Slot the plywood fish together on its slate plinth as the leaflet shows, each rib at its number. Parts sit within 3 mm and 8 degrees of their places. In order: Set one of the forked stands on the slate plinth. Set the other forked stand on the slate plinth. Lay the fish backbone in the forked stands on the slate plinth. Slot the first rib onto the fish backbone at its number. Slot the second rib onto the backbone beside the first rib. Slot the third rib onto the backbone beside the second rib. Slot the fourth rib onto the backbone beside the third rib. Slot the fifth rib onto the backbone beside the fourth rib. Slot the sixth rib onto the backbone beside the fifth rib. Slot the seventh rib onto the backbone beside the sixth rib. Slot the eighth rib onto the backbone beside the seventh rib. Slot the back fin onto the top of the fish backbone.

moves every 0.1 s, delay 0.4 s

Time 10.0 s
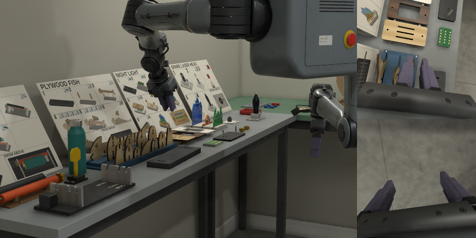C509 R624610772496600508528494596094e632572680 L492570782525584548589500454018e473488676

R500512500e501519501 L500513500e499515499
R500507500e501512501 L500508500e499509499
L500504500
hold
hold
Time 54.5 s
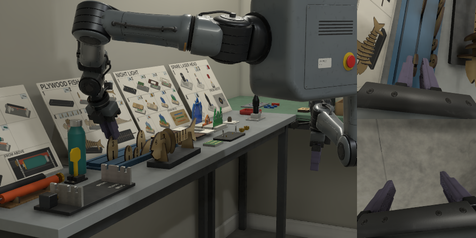C509 R624621772496600508528494596094e633586680 L447584721523587544589500454018e447491623

L500500500500500500482
hold
hold
hold
hold
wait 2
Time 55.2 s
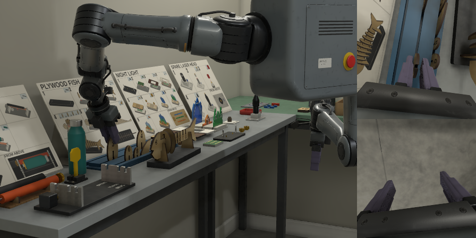C509 R624621772496600508528494596094e633586680 L446587721523587544589500454018e447493624

hold
L501483500
L502466501500498500500
L509455503500490500500
L518452504500481500500
L525450506500475500500e503479488
L528453507499472500500
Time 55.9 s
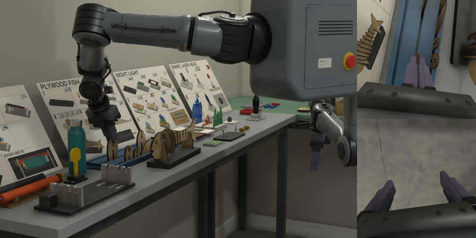C509 R624621772496600508528494596094e633586680 L447584721523587544589500454006e447492623

L529466507499470500500
L529482507500469500500
L529493506500469500500
L529498506500469499500e513483541
L530500506500469500500e518481548
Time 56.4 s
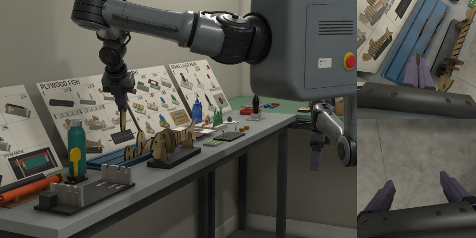C509 R624621772496600508528494596094e633586680 L457558724505587549599500489005e449481617

L530500504500469500500e524482553
L530500504500469500500e533477556
L530500504500469500500e545467555
L530501504500470500500e555464552
L529503503500471500500e558470544
